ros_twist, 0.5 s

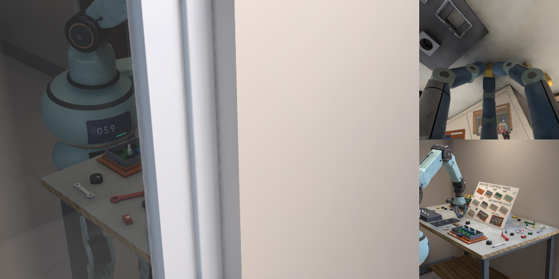R 396 395 24, 0 0 -100, 82 57 1, 11, tips 0 -14 146, 12 7 146, -11 6 146. Base. Camera 1956 -633 905, -80 41 -44, 47 88 -4

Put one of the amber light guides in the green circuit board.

twist: {linear: {x: -0.011, y: -0.026, z: 0.084}, angular: {x: 0.00, y: 0.00, z: 0.05}}
gripper: {position: 0.000}
thumb: {thumb_x: 0.000, thumb_y: 0.000, thumb_z: 0.000}
index: {index_x: 0.000, index_y: 0.000, index_z: 0.000}
middle: {middle_x: 0.000, middle_y: 0.000, middle_z: 0.000}
cmd_vel: {linear: {x: 0.000, y: 0.000}, angular: {z: 0.000}}
